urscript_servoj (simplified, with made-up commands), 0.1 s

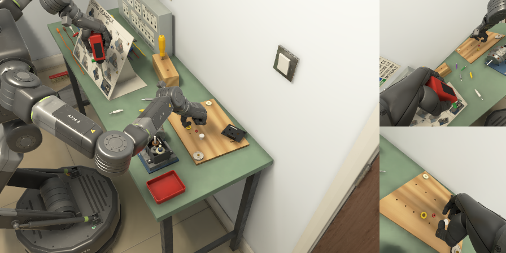R joints 67 63 -75 99 51 -56 46, 538 -332 66, 1 0 -100, 100 -1 1, 7, tips 17 31 106, 18 63 108, 6 44 74, -10 40 66, -22 39 59. L joints 117 21 -85 132 80 -92 101, 321 0 284, 0 0 -100, -98 17 0, 36, tips 15 -19 124, 21 -70 125, 4 -70 125, -13 -67 121, -27 -67 109. Torso joints 287. Base. Camera 47 -1082 992, 37 58 -72, 86 -51 3
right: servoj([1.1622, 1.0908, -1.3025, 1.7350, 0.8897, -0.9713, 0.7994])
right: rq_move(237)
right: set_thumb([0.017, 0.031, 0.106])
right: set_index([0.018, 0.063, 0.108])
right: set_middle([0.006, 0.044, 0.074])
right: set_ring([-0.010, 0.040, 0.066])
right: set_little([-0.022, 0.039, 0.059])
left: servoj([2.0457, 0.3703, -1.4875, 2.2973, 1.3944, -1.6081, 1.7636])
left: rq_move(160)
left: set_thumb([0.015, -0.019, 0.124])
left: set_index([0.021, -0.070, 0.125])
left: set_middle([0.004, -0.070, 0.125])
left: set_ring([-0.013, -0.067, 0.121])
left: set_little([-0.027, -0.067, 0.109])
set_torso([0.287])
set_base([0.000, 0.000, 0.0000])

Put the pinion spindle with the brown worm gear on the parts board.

right: servoj([1.1789, 1.2080, -1.2687, 1.9144, 0.9138, -1.0367, 0.8352])
right: set_thumb([0.018, 0.032, 0.106])
right: set_index([0.018, 0.062, 0.108])
right: set_ring([-0.010, 0.040, 0.065])
right: set_little([-0.021, 0.039, 0.059])
left: servoj([2.0471, 0.3702, -1.4858, 2.2959, 1.3967, -1.6092, 1.7620])
left: rq_move(200)
left: set_thumb([0.016, -0.057, 0.111])
left: set_index([0.020, -0.049, 0.118])
left: set_middle([0.004, -0.057, 0.120])
left: set_ring([-0.012, -0.062, 0.120])
set_base([0.000, 0.000, 0.0001])
